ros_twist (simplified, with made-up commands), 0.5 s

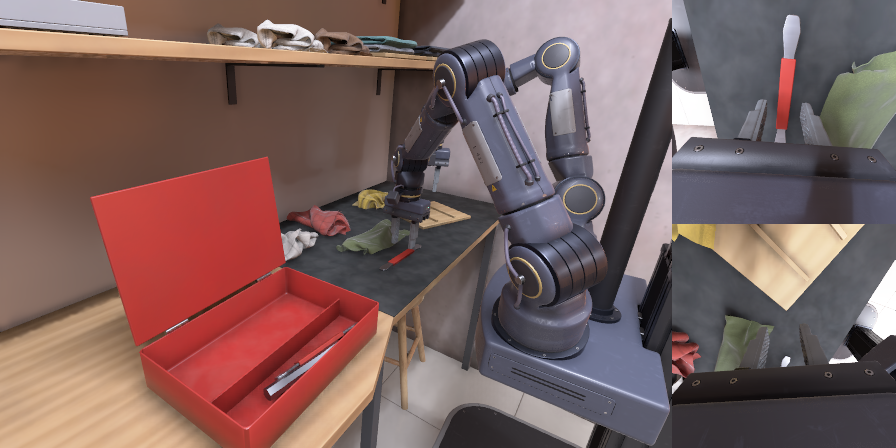R 447 -255 141, 0 0 -100, -94 -34 0, 37. L 412 -25 51, 0 0 -100, 100 -10 0, 41. Base. Camera 57 845 471, 51 -77 -38, -83 -56 2

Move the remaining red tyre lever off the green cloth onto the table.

right_twist: {linear: {x: 0.000, y: 0.000, z: 0.000}, angular: {x: 0.00, y: 0.00, z: 0.00}}
right_gripper: {position: 0.037}
left_twist: {linear: {x: 0.000, y: 0.001, z: -0.062}, angular: {x: 0.00, y: 0.00, z: 0.00}}
left_gripper: {position: 0.037}
cmd_vel: {linear: {x: 0.000, y: 0.000}, angular: {z: 0.000}}
